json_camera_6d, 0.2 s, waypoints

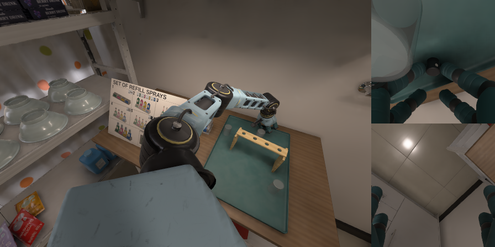R 512 288 57, 0 71 70, -22 -69 69, 112, tips 19 -66 131, 19 66 131, -19 66 131, -19 -66 131. L 449 22 788, 40 52 76, -40 -65 65, 15, tips 19 16 131, 19 -16 131, -19 -16 131, -19 15 131. Base. Head 77 45. Camera 600, 0 -71 -70
{"right": {"position": [0.512, 0.288, 0.057], "rotation": [-0.976, 0.153, -0.153, -0.216, -0.686, 0.695], "gripper": 0.112, "thumb": [0.019, -0.066, 0.131], "index": [0.019, 0.066, 0.131], "middle": [-0.019, 0.066, 0.131], "ring": [-0.019, -0.066, 0.131]}, "left": {"position": [0.449, 0.022, 0.788], "rotation": [-0.825, 0.563, 0.053, -0.399, -0.645, 0.651], "gripper": 0.015, "thumb": [0.019, 0.016, 0.131], "index": [0.019, -0.016, 0.131], "middle": [-0.019, -0.016, 0.131], "ring": [-0.019, 0.015, 0.131]}, "base": [0.000, 0.000, 0.000], "head": [1.352, 0.780]}

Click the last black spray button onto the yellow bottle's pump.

{"right": {"position": [0.513, 0.288, 0.057], "rotation": [-0.976, 0.154, -0.152, -0.216, -0.687, 0.694], "gripper": 0.112, "thumb": [0.019, -0.066, 0.131], "index": [0.019, 0.066, 0.131], "middle": [-0.019, 0.066, 0.131], "ring": [-0.019, -0.066, 0.131]}, "left": {"position": [0.450, 0.022, 0.788], "rotation": [-0.825, 0.563, 0.053, -0.399, -0.645, 0.651], "gripper": 0.009, "thumb": [0.019, 0.012, 0.131], "index": [0.019, -0.012, 0.131], "middle": [-0.019, -0.012, 0.131], "ring": [-0.019, 0.011, 0.131]}, "base": [0.000, 0.000, 0.000], "head": [1.353, 0.780]}
